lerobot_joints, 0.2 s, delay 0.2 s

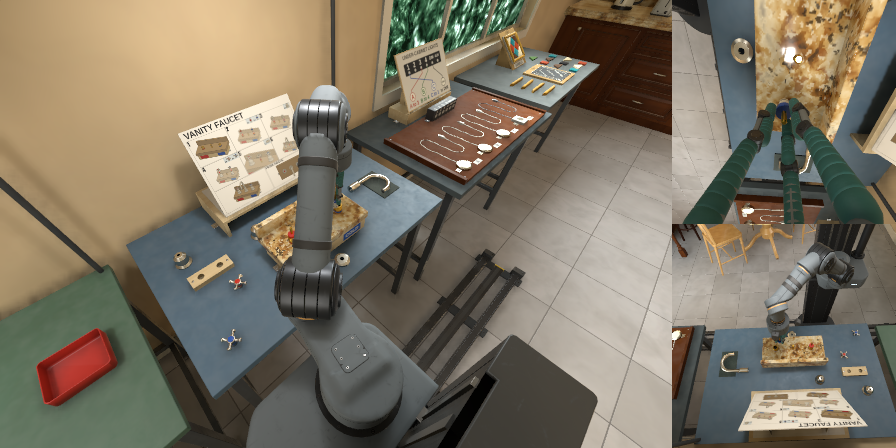R joints 10 39 41 77 -21 74 -27, 499 -359 172, -1 0 -100, 67 74 -1, 25. Torso joints 774. Base. Camera -2 114 806, 49 -46 -74, -69 -73 0
{"j1.pos": 9.9, "j2.pos": 38.9, "j3.pos": 41.0, "j4.pos": 76.6, "j5.pos": -21.4, "j6.pos": 73.8, "j7.pos": -27.0, "grip.pos": 19, "t1.pos": 773.9, "forward.pos": 0.0, "left.pos": 0.0, "turn_left.pos": 0.0}

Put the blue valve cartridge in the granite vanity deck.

{"j1.pos": 13.6, "j2.pos": 35.4, "j3.pos": 45.6, "j4.pos": 70.1, "j5.pos": -21.8, "j6.pos": 75.4, "j7.pos": -27.9, "grip.pos": 12, "t1.pos": 774.0, "forward.pos": 0.1, "left.pos": 0.0, "turn_left.pos": 0.0}
